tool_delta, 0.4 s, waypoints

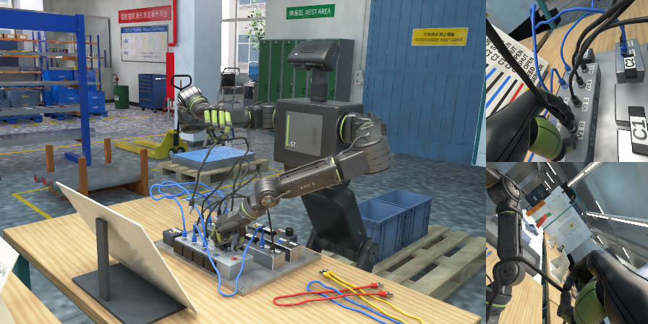R -52 220 1201, 19 79 -58, 54 -58 -61, 0, tips 17 34 107, 20 49 108, 6 45 63, -10 43 56, -22 42 51. L -23 533 1211, 1 98 19, 98 3 -19, 22, tips 14 -29 124, 24 -66 125, 7 -67 125, -10 -41 61, -22 -40 55. Base. Camera 612, 1 23 97, 100 -3 0

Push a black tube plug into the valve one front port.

R500500500t502517490i503485488m500500500r500500500l501499500 L507499470505489501498t501500501i500502500m500503500r500501505l501501504 B500500500
